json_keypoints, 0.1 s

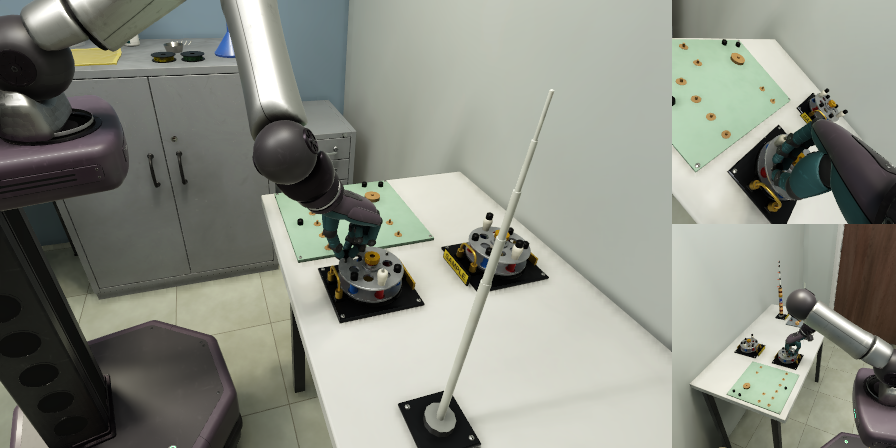R 434 -316 69, 0 0 -100, 100 10 0, 5, tips 15 35 124, 24 56 126, 7 55 126, -10 41 60, -21 41 54. Base. Camera 151 -760 486, 42 71 -57, 87 -48 4
{"arm": {"points": [433.9, -315.8, 189.1, 421.4, -317.2, 69.1, 446.4, -314.8, 69.1], "thumb": [15.4, 35.2, 124.3], "index": [23.8, 55.8, 125.7], "middle": [6.7, 54.9, 125.7], "ring": [-9.6, 40.8, 59.7], "little": [-21.2, 40.6, 54.0]}, "base": [0.0, 0.0, 0.000]}

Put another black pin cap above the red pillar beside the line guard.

{"arm": {"points": [436.5, -314.6, 185.4, 426.6, -315.8, 65.4, 446.5, -313.9, 65.4], "thumb": [16.0, 42.7, 122.2], "index": [22.9, 52.9, 124.8], "middle": [6.4, 50.8, 124.0], "ring": [-9.7, 40.4, 60.2], "little": [-20.3, 39.8, 54.5]}, "base": [0.1, 0.0, 0.000]}
